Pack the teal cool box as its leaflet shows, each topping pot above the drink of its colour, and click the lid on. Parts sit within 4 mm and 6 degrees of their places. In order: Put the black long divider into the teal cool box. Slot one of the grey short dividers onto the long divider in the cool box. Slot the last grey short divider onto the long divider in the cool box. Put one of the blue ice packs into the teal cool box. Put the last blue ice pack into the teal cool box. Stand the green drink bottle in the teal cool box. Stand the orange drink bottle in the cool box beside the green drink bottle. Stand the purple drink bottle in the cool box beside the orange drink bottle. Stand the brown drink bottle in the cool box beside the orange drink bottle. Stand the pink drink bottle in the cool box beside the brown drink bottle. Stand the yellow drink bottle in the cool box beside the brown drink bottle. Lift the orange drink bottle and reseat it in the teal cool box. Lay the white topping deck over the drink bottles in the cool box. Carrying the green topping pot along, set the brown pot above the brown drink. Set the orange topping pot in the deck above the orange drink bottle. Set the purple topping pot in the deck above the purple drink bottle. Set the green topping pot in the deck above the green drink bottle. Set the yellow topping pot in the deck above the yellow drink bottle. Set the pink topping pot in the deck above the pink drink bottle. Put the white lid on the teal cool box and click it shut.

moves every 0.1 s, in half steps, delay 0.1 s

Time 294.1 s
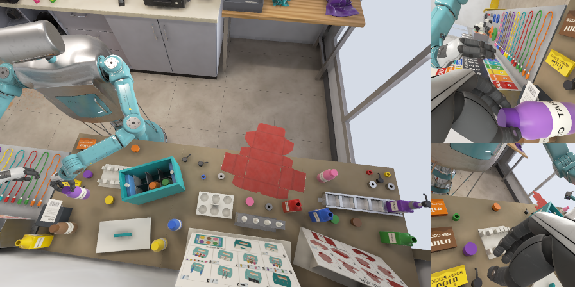C568 R276737304501600501589499546016t515531624i521562625m504562625e225705349 L326732291485585449598505479030t515475624i520431626m503430625e408701355

L536408565503532499500
L534414562503530499500
L531424554503526499500
L526440542503522499500
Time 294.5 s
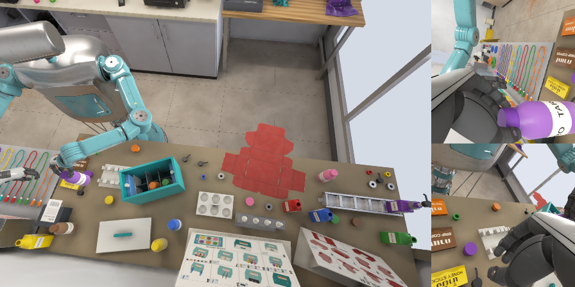C568 R276737304501600501589499546016t515531624i521562625m504562625e225705349 L333714305475586455591505459030t515475624i520431626m503430625e417694357

L518454531503516499500
L510472521502510501500
L504486509
hold
